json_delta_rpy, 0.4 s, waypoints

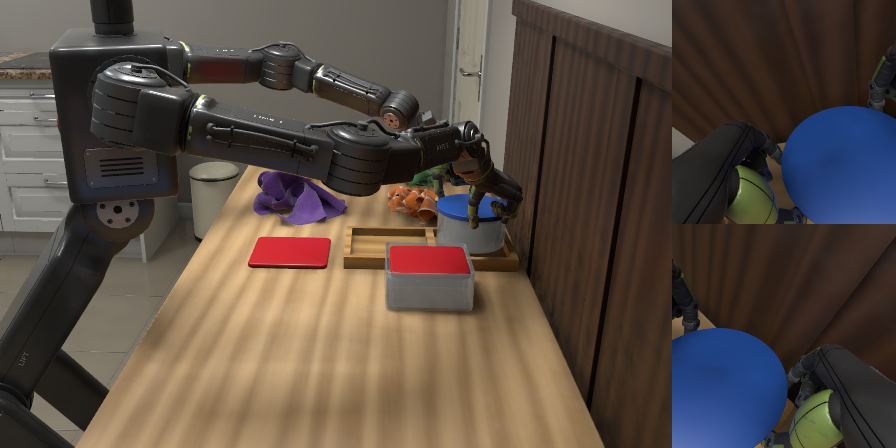R 689 -66 101, 3 24 -97, 100 5 4, 32, tips 15 15 124, 15 79 125, 6 43 75, -10 40 67, -21 39 59. L 681 74 103, 5 -26 -97, -100 -6 -4, 32, tips 14 -14 124, 15 -79 125, 6 -44 75, -10 -40 66, -22 -39 60. Base. Camera 81 -1215 591, 23 90 -37, 97 -25 0

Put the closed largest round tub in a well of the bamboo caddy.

{"right": {"position": {"x": -1.5, "y": 10.1, "z": -20.0}, "rotation": {"roll": 0.7, "pitch": -0.5, "yaw": 0.2}, "grip": 0.18, "thumb": {"thumb_x": 11.3, "thumb_y": 2.4, "thumb_z": -0.1}, "index": {"index_x": 1.0, "index_y": -4.6, "index_z": -0.9}, "middle": {"middle_x": 0.0, "middle_y": 0.0, "middle_z": 0.1}, "ring": {"ring_x": 0.0, "ring_y": 0.0, "ring_z": 0.2}, "little": {"little_x": 0.3, "little_y": 0.0, "little_z": -0.1}}, "left": {"position": {"x": -0.9, "y": -9.0, "z": -20.0}, "rotation": {"roll": -1.2, "pitch": -0.7, "yaw": 0.0}, "grip": 0.18, "thumb": {"thumb_x": 12.9, "thumb_y": -7.0, "thumb_z": 0.0}, "index": {"index_x": 1.5, "index_y": 4.7, "index_z": -0.8}, "middle": {"middle_x": 0.0, "middle_y": 0.0, "middle_z": 0.1}, "ring": {"ring_x": -0.8, "ring_y": 0.0, "ring_z": -0.4}, "little": {"little_x": 0.3, "little_y": 0.0, "little_z": 0.3}}, "base": {"forward": -0.1, "left": 0.0, "turn_left": 0.0}}
